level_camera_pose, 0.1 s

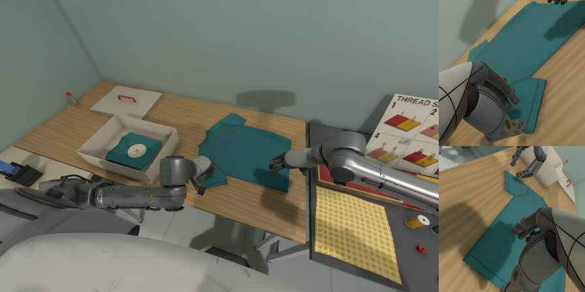R 271 577 317, 13 98 14, -96 9 26, 104, tips 9 -10 133, 25 112 134, 7 112 135, -11 113 131. L -55 607 306, -1 100 -2, -53 -2 -85, 26, tips 15 -30 134, 25 -72 135, 6 -72 135, -11 -73 131. Base. Head 18 52. Camera 655, 0 79 61, 100 0 0
R568644329513598514404509526104t500500500i500500500m500500500r500500500 L486652327499600498447498415026t500500500i500500500m500500500r500500500 B500500500 E500500

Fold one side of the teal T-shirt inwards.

R566643324506600504404505529104 Li501500500
